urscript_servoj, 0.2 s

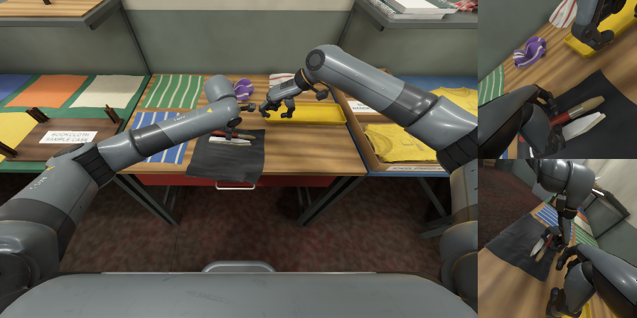R joints 59 57 -52 93 102 -64 -38, 610 -128 869, 0 0 -100, 20 98 0, 19, tips 17 21 107, 26 71 109, 6 44 75, -13 40 66. L joints 54 34 -59 97 46 -85 65, 586 33 794, -30 0 -95, -95 1 30, 5, tips 17 -30 108, 25 -59 109, 6 -44 65, -13 -42 58. Torso joints 561. Base. Head 0 55. Camera 122 0 1304, 57 0 -82, 0 -100 0
servoj([1.0341, 1.0000, -0.9133, 1.6292, 1.7723, -1.1213, -0.6669]) # right
rq_move(203) # right
set_thumb([0.017, 0.021, 0.107]) # right
set_index([0.026, 0.071, 0.109]) # right
set_middle([0.006, 0.044, 0.075]) # right
set_ring([-0.013, 0.040, 0.066]) # right
servoj([0.9435, 0.5987, -1.0284, 1.6844, 0.8039, -1.4887, 1.1307]) # left
rq_move(242) # left
set_thumb([0.017, -0.030, 0.108]) # left
set_index([0.025, -0.059, 0.109]) # left
set_middle([0.006, -0.044, 0.065]) # left
set_ring([-0.013, -0.042, 0.058]) # left
set_torso([0.561])
set_base([0.000, 0.000, 0.0000])
set_head([-0.0009, 0.9592])

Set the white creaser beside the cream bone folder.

rq_move(204) # right
set_middle([0.006, 0.044, 0.074]) # right
servoj([0.9435, 0.5982, -1.0286, 1.6834, 0.8036, -1.4880, 1.1304]) # left
rq_move(255) # left
set_thumb([0.018, -0.034, 0.106]) # left
set_index([0.025, -0.056, 0.107]) # left
